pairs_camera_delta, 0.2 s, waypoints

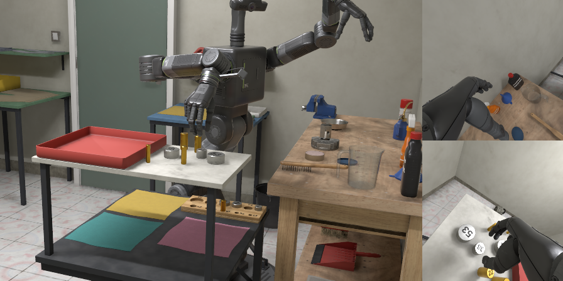R -26 -34 1564, -3 97 25, -47 21 -86, 46, tips 15 17 124, 24 77 126, 6 77 125, -10 41 66, -22 39 59. L 536 -392 1939, -3 97 25, -83 -17 54, 96, tips 15 12 123, 21 -106 124, 4 -106 125, -13 -107 122, -28 -104 102. Base. Camera 767, 3 -97 -25

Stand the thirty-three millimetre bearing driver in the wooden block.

R: position x=-2 y=+22 z=+1 rotation rx=-0.3 ry=+0.2 rz=+0.3 grip=+1 thumb thumb_x=+0 thumb_y=+0 thumb_z=+0 index index_x=+0 index_y=+0 index_z=+0 middle middle_x=+0 middle_y=-1 middle_z=+0 ring ring_x=+0 ring_y=+0 ring_z=+0 little little_x=+0 little_y=+0 little_z=+0 | L: position x=+0 y=+0 z=+0 | base forward=+0 left=+0 turn_left=+0.0
